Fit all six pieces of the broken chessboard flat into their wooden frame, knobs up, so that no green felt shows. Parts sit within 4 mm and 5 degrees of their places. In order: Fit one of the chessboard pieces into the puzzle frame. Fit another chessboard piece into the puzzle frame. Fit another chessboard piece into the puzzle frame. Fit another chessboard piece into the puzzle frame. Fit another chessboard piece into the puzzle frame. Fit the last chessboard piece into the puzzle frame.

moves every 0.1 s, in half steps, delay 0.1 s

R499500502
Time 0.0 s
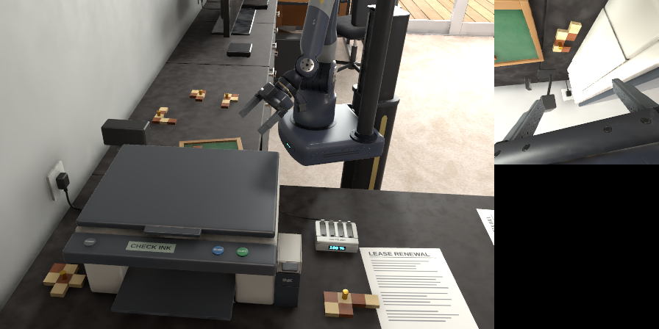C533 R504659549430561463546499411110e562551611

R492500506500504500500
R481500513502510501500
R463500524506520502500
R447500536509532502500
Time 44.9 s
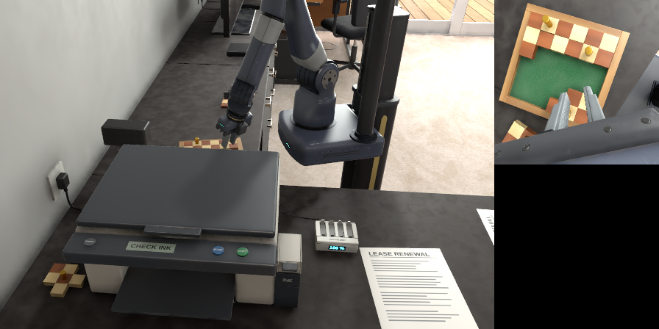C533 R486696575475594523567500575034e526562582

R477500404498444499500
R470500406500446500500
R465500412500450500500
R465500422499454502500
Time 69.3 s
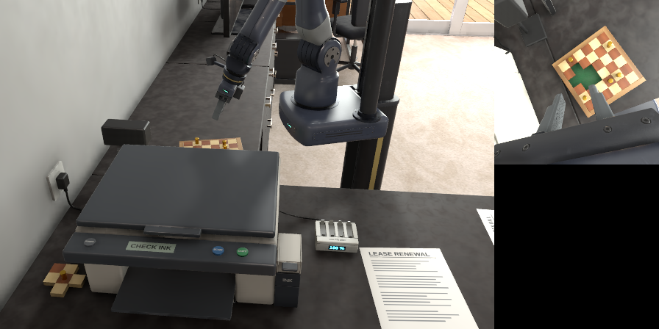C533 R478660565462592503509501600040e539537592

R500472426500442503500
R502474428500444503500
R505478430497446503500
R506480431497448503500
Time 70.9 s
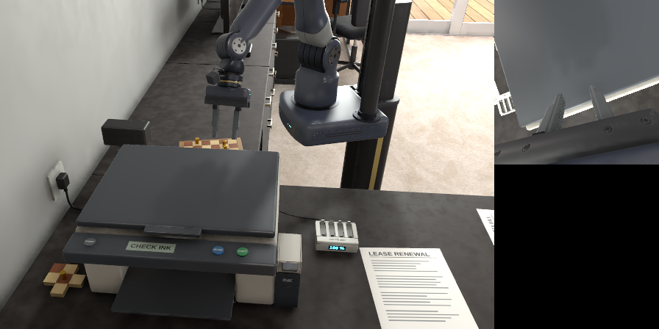C533 R489647503496588453400500508040e534541579

R523496433497458500500
R522498437497470500500
R516498453497484500500
R509498474
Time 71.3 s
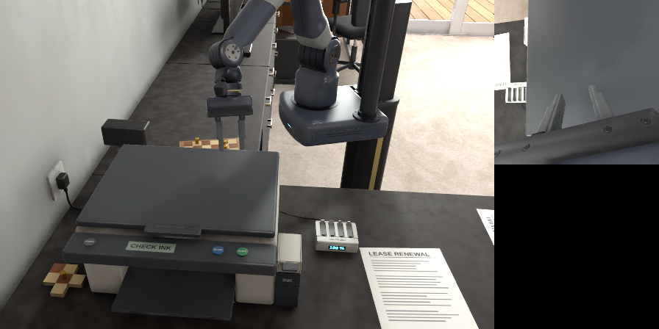C533 R493647490507588452401499484040e531545572

R504498490
R501498498
hold
hold
hold
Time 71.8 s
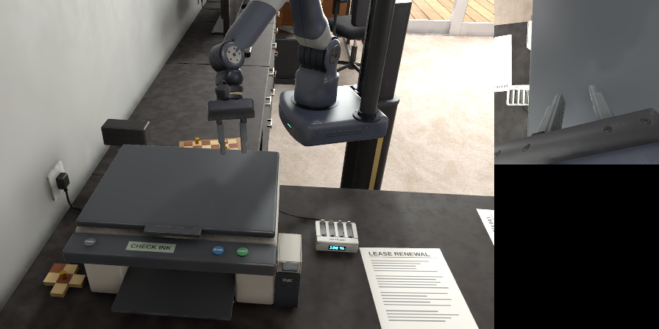C533 R494647488507587452401499484040e531546571

B506501498
B517503494
B529506489
B539507485
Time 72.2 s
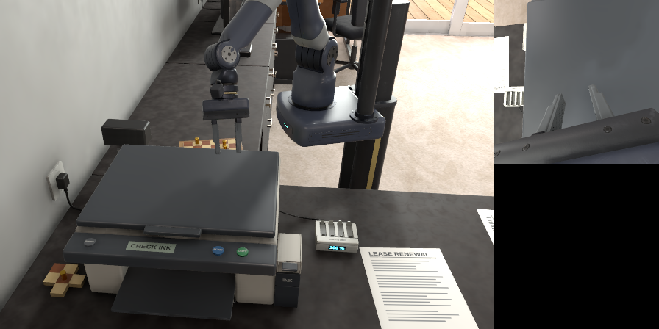C533 R486647487506587452401499486040e524546569

B547509482
B554510480
B560511477
B562511476
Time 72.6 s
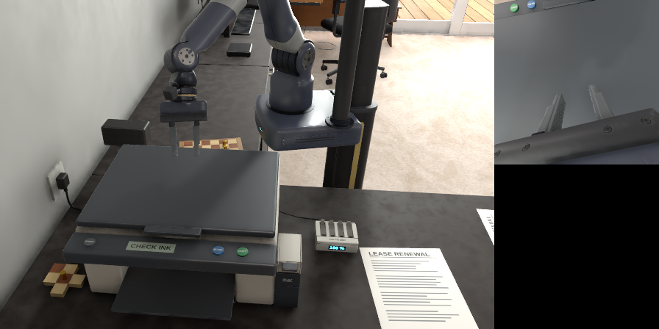C533 R456647483503587452400499492040e500546563

B563511476
B560510478
B556510479
B549509481
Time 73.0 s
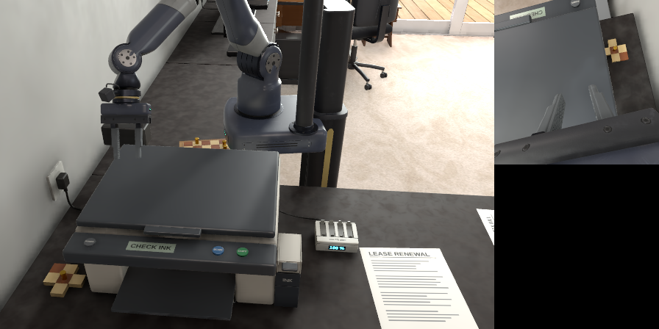C533 R422647482500587452400500499040e472546558

B542508483
B532506488
B521504492
B509501497
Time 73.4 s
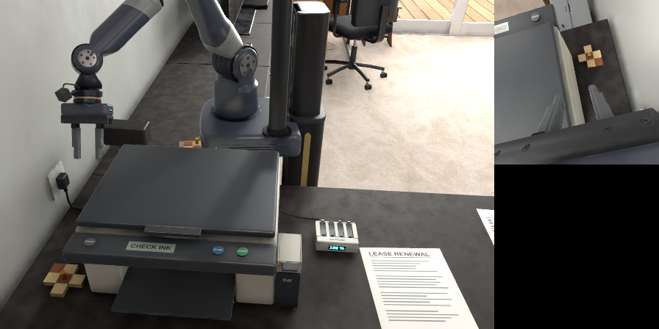C533 R404647482498587452400500503040e456546557

hold
hold
hold
hold
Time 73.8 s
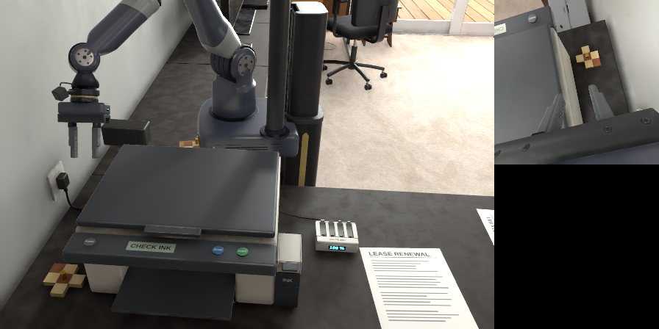C533 R404647482498587452400499503040e455546557

hold
hold
R488498495
R475502486
R457512473
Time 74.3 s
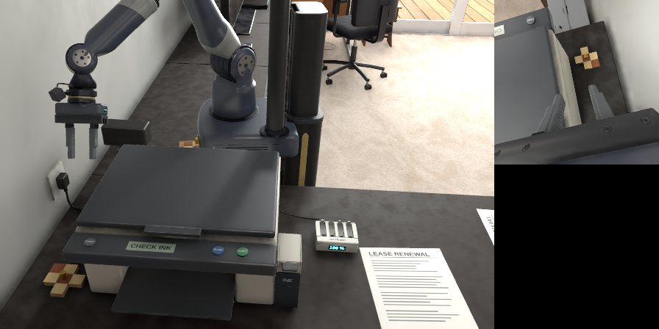C533 R401647481498587452400499503040e453547555

R443522462
R446544453
R455564451
R473574455499498502500
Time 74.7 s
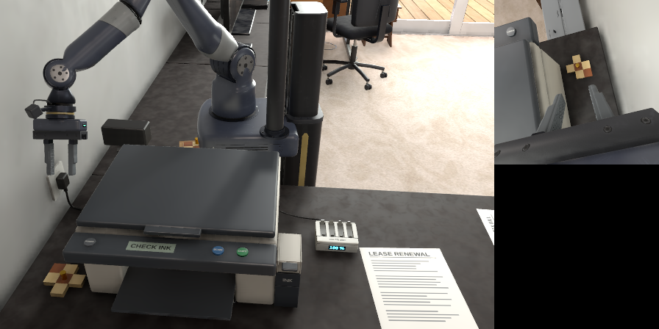C533 R389657470499588452400500503040e443559546

R487578460497494500500
R497578463497492500500
R499574467497490500500
R501574469497490500500
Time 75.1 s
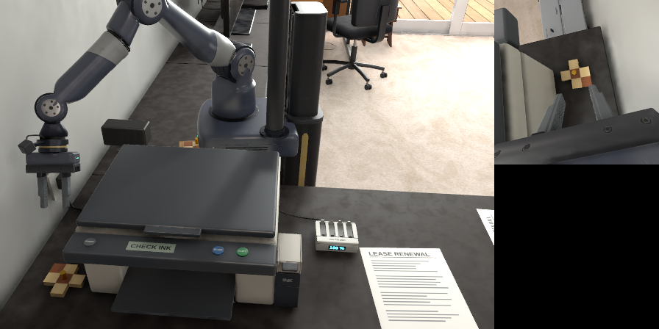C533 R387675462502587451400500497040e436572537

R502568470496490502500
R505568470497492500500
R505560473497494500500
R507556474497494500500
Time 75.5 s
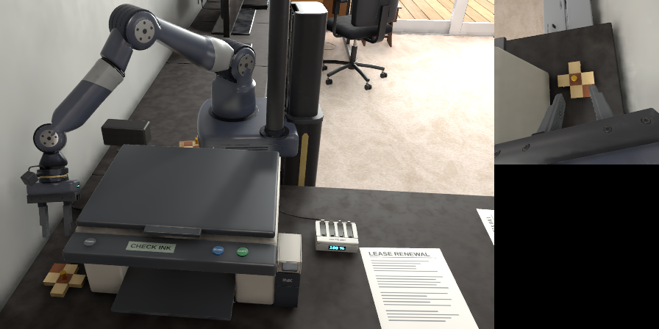C533 R388690455505586450400500490040e431585531

R507550474497496500500
R506536481
R505522488
R504508495
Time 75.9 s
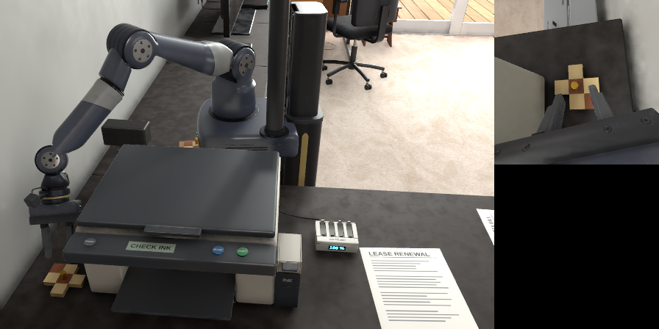C533 R389699450506586449401500488040e430594527

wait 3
R502498501
hold
R503502500
R505510497
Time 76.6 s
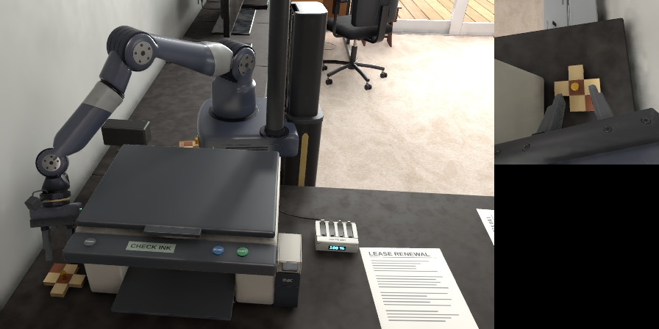C533 R389699450506586449401500488040e430594527

R508520491
R507526485
R505528485
R502524486
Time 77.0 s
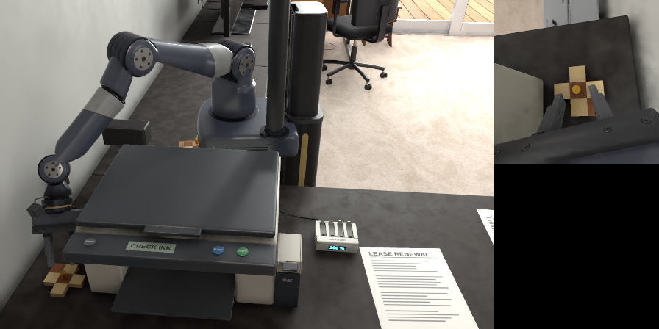C533 R390704447506586449401500488040e430600524

R502520489500500500491
R504516493
R501508496
hold
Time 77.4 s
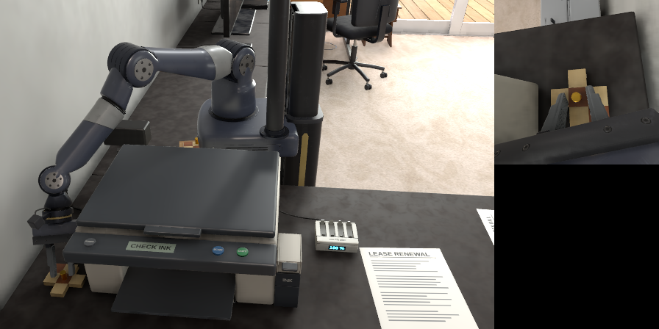C533 R390709444506586449401500488031e430604523

R502498501
hold
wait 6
R503496503
hold
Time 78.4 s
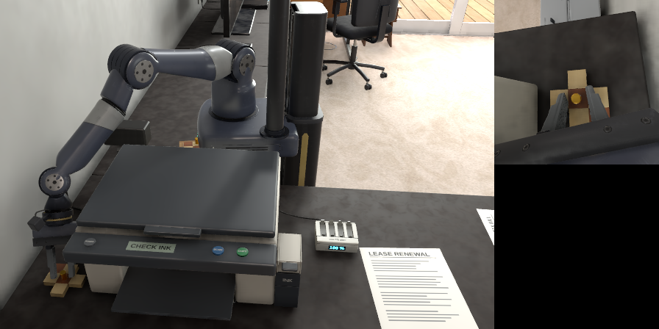C533 R390709444506586449401500488031e430604523

R502498501
hold
R502498501500500500469
hold
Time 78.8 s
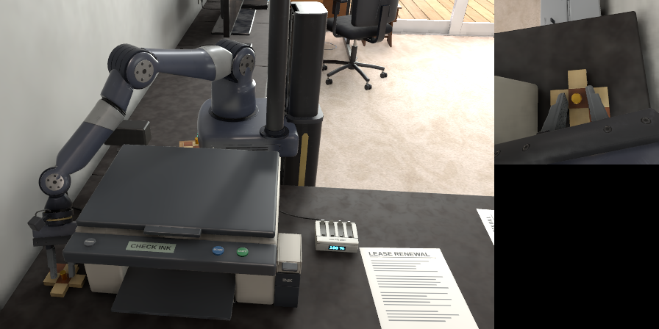C533 R390709444506586449401500488027e430604523

hold
hold
hold
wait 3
R502484504
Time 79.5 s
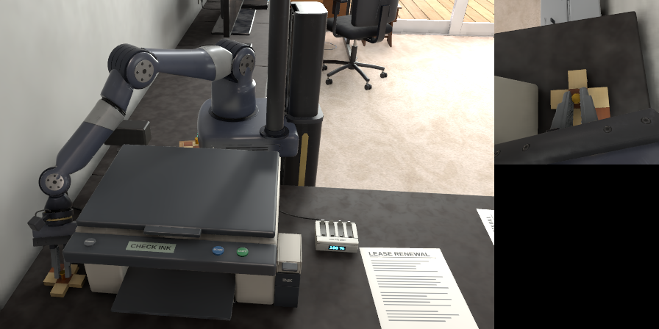C533 R391709444506586449401500488013e430604523

R500468506
R500454513
R497446519
R498440527
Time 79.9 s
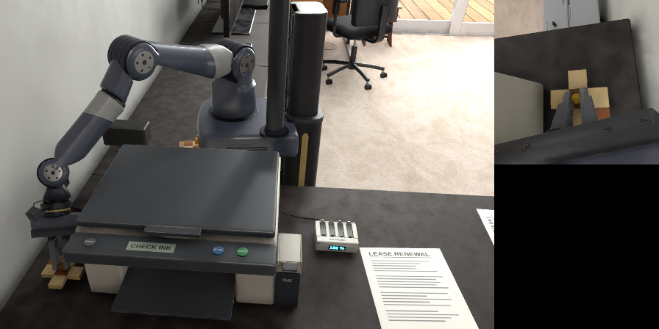C533 R390700446506586449401500489013e431596525

R497436534
R496432539
R496430539
R497426540
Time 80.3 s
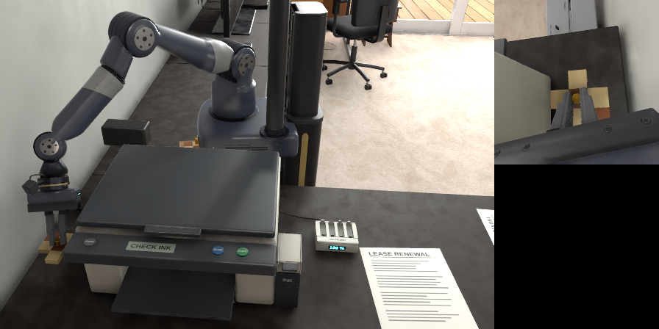C533 R389686454506586449401500489013e432583531

R497422543500502500500
R500418545503504500500
R502414549503506500500
R506412558503510500500
